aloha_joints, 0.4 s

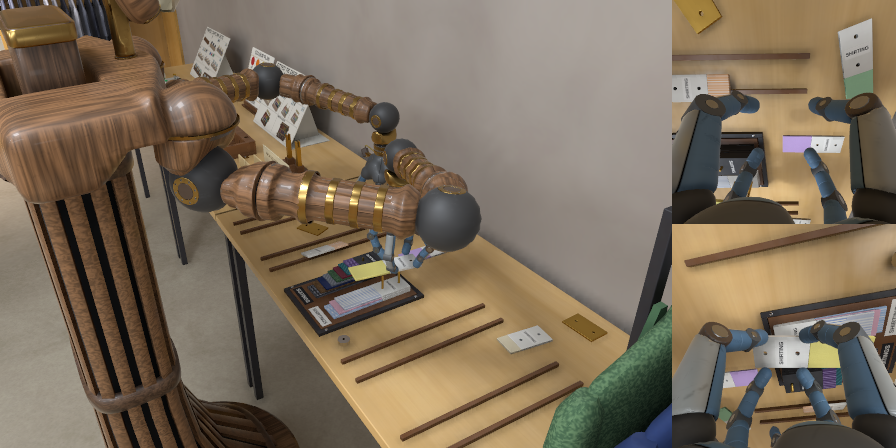R joints 53 88 -100 123 81 -82 -52, 564 -202 111, 1 0 -100, -54 84 0, 68, tips 0 -44 178, 45 -3 178, -2 44 178, -44 2 178. L joints 27 86 -96 98 85 -84 -67, 674 31 115, 0 0 -100, 75 67 0, 101, tips 0 60 179, 60 0 179, 0 -60 179, -60 0 179. Torso joints 344. Base. Camera -183 -1224 928, 42 76 -49, 86 -50 -4
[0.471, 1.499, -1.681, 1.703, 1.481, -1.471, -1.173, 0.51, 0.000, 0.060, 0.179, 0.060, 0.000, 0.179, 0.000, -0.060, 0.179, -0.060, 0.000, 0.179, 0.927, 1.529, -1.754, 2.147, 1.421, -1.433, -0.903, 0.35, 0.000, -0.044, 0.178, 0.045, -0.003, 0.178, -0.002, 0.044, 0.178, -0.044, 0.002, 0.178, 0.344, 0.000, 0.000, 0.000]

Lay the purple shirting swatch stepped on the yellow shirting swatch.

[0.471, 1.500, -1.680, 1.703, 1.481, -1.471, -1.172, 0.52, 0.000, 0.059, 0.179, 0.060, 0.000, 0.179, 0.000, -0.060, 0.179, -0.060, 0.000, 0.179, 0.929, 1.531, -1.765, 2.206, 1.417, -1.435, -1.018, 0.27, 0.000, -0.041, 0.177, 0.039, 0.000, 0.176, 0.000, 0.038, 0.176, -0.038, 0.000, 0.176, 0.343, 0.000, 0.000, 0.000]
